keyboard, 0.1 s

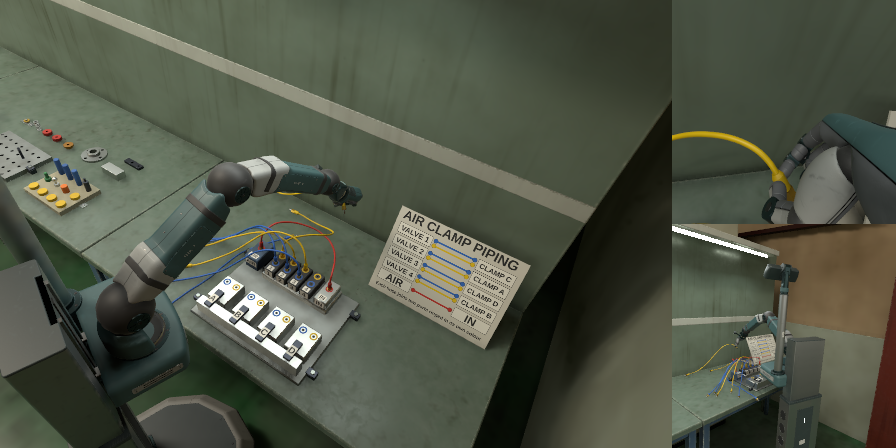R 115 954 1078, -15 93 34, 94 3 33, 2, tips 18 33 108, 19 54 109, 7 45 63. Base. Camera 1156, 6 70 72, 100 -9 0

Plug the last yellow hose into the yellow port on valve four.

> a2 r3 s2 i1 e3 j2 x2
